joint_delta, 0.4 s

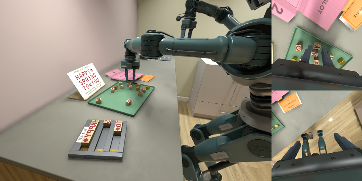R joints 127 37 -99 104 -58 97 -114, 394 -135 277, 0 0 -100, 0 -100 0, 110. L joints 90 30 -96 67 -87 84 -21, 579 206 46, 0 0 -100, -84 -53 0, 33. Torso joints 331. Base. Camera 60 784 338, 57 -70 -43, -77 -64 3

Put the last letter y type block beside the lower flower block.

L485498496497493484499500 B500500500
